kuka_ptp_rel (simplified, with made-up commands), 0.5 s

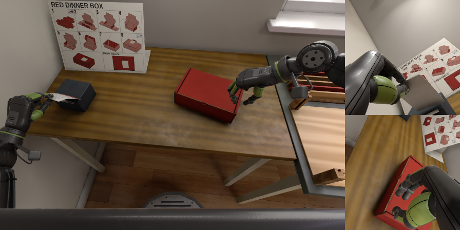R joints 73 68 -79 109 101 -56 -32, 434 -229 963, -1 -1 -100, 39 92 -1, 19, tips 16 30 123, 24 63 125, 6 64 125, -10 40 66, -21 39 59. L joints -18 25 31 102 -54 35 90, 449 421 955, 86 -20 -47, -46 10 -88, 0, tips 15 -45 123, 16 -55 125, 7 -45 63, -10 -43 56, -22 -41 51. Torso joints 452. Base. Head 0 57. Camera 90 1 1408, 54 0 -84, 0 -100 0

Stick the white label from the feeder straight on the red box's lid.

R: PTP_REL {A1 -0.04, A2 -0.01, A3 -0.03, A4 0.03, A5 -0.07, A6 0.06, A7 0.03}
R: GRIP(19.8)
R: SET_thumb({thumb_x -1.4, thumb_y -11.0, thumb_z 3.4})
R: SET_index({index_x 0.4, index_y 6.9, index_z 1.8})
R: SET_middle({middle_x 0.0, middle_y 5.8, middle_z 2.0})
R: SET_ring({ring_x -0.1, ring_y -0.1, ring_z 1.9})
R: SET_little({little_x -0.2, little_y 0.2, little_z 2.0})
L: PTP_REL {A1 -0.54, A2 -1.57, A3 -14.83, A4 11.21, A5 -8.47, A6 -15.04, A7 3.12}
L: GRIP(0.4)
L: SET_thumb({thumb_x 0.2, thumb_y 0.6, thumb_z 1.7})
L: SET_index({index_x 1.0, index_y 0.8, index_z -0.9})
L: SET_little({little_x -0.4, little_y -1.0, little_z 0.1})
